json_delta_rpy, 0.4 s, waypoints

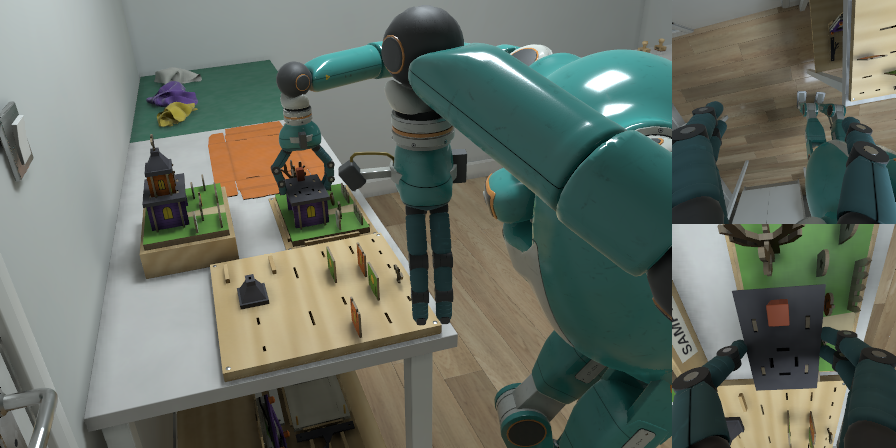R 513 -351 76, 1 1 -100, -97 -24 -1, 79, tips 0 -50 146, 12 46 146, -12 47 147. L 329 308 272, 0 0 -100, 0 -100 0, 126, tips 0 75 145, 12 -74 147, -12 -74 147. Base. Camera 392 857 631, 4 -88 -48, -100 -1 -7

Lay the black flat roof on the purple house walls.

{"right": {"position": {"x": 0.0, "y": -0.2, "z": -0.3}, "grip": 0.72, "thumb": {"thumb_x": 0.0, "thumb_y": -5.7, "thumb_z": -0.1}, "index": {"index_x": 0.0, "index_y": 7.1, "index_z": 0.0}, "middle": {"middle_x": 0.0, "middle_y": 6.2, "middle_z": 0.0}}, "left": {"position": {"x": 0.1, "y": -0.1, "z": 0.0}}, "base": {"forward": -0.1, "left": -0.2, "turn_left": 0.0}}
